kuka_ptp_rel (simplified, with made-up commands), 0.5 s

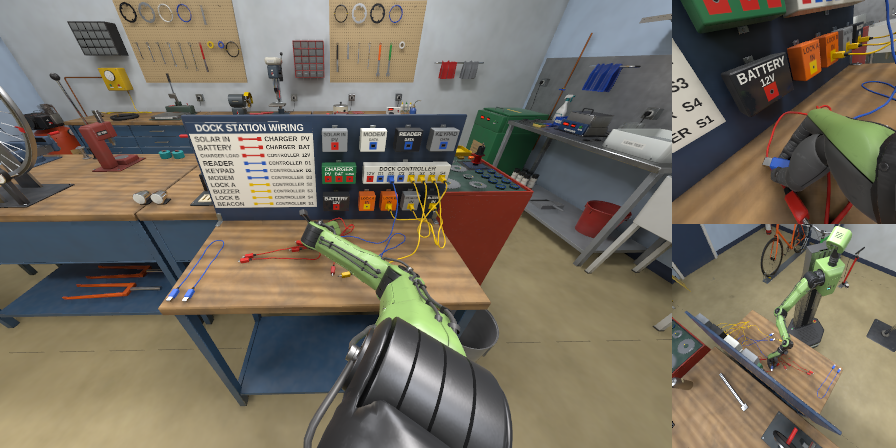R joints 10 53 82 -74 135, 498 -660 13, 65 -34 -68, -48 -87 -3, 3, tips 17 32 124, 16 58 126, 7 44 67, -10 41 59. Torso joints 664. Base. Head -60 36. Camera 94 -75 556, 41 -70 -58, -86 -50 0

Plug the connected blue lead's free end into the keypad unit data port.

PTP_REL {A1 4.44, A2 1.38, A3 6.57, A4 -12.73, A5 -6.79}
GRIP(0.0)
SET_thumb({thumb_x -1.6, thumb_y -11.6, thumb_z 6.1})
SET_index({index_x -2.5, index_y 10.6, index_z 6.7})
SET_middle({middle_x 0.1, middle_y 1.2, middle_z -3.3})
SET_ring({ring_x 0.0, ring_y 1.5, ring_z -2.0})
